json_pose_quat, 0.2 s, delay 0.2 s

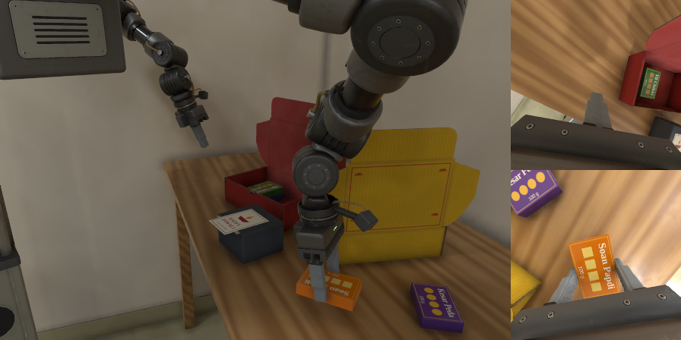R 348 -432 63, 6 -16 -99, -93 -38 0, 64. L 515 216 148, 30 -20 -93, -1 -98 20, 0. Base. Camera -111 -777 475, 61 72 -34, 76 -65 0
{"right": {"position": [0.348, -0.432, 0.063], "rotation": [0.048, 0.827, -0.556, 0.071], "gripper": 0.064}, "left": {"position": [0.515, 0.216, 0.148], "rotation": [0.101, 0.983, 0.011, 0.154], "gripper": 0.000}, "base": [0.000, 0.000, 0.000]}

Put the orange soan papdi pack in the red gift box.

{"right": {"position": [0.336, -0.407, 0.101], "rotation": [0.043, 0.858, -0.507, 0.075], "gripper": 0.059}, "left": {"gripper": 0.003}}
